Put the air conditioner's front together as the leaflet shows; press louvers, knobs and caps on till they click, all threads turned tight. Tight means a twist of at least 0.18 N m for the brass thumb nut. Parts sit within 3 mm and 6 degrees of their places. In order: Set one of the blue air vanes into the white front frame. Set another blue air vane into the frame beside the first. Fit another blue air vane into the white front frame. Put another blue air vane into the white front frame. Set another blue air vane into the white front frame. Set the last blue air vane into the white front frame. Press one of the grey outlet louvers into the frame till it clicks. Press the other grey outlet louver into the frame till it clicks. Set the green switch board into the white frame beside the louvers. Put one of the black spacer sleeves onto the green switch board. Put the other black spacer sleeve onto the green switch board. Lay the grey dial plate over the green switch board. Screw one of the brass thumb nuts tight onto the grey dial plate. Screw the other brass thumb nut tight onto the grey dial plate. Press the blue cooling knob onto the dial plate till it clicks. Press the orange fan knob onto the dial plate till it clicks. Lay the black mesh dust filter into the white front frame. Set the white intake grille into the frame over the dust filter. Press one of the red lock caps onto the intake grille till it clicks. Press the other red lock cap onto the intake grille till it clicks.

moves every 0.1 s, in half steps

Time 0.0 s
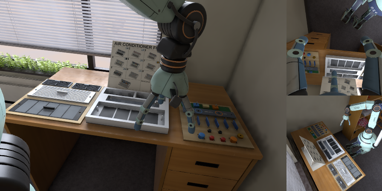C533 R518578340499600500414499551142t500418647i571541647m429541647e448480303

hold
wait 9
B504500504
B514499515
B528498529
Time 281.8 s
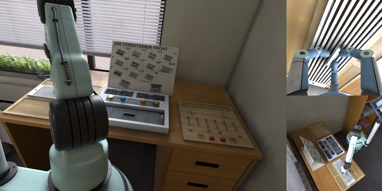C533 R393638452500600500513500599026t500479633i519511633m482511632e432519397

hold
Rt500505500i495497500m504498500
hold
Rt500505500m504498500
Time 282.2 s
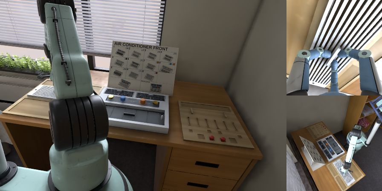C533 R393638452500600500513500599018t500483633i515509633m485509632e432519397

Rt500504500i495497500m504497500
Rt500504500i495497500m504497500
Rt500499500i495497500m504497500
Ri500500499m504498500
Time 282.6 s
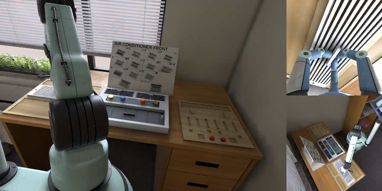C533 R393638452500600500513500599011t500484633i510506633m488507633e432519397

Rm505497499
Rm505497500
Rm505497500
Rt500501500i499499500m501499499
Rt500506497i493496496m506496494
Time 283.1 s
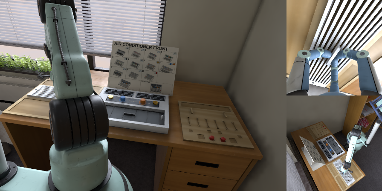C533 R394638452500600500513500599010t500483633i512507632m493505634e432519397

Rt500511493i487492490m512492488
Rt500513491i485491487m515490485
hold
Rt500513491i487491488m514490487
hold
Ri487491489
hold
R500498500
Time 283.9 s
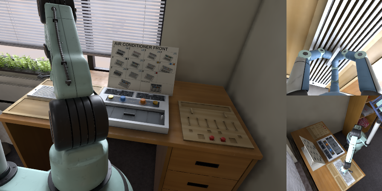C533 R393638452500600500513500599004t500485632i507505630m496505631e432519397

R500488500
R502474499
R503452498
R510430494
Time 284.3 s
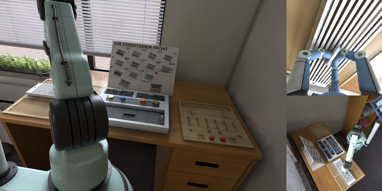C533 R394632452500600500513500599004t500485632i507505631m496505631e433516395

R534418483
R563422472
R588450464
R606480458
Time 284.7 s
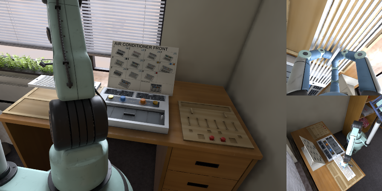C533 R406617447499600500513500599004t500485632i507505631m496505631e443503386

R612496456
R614500452
R612500453t500513492i487491488m514489486
R614500452
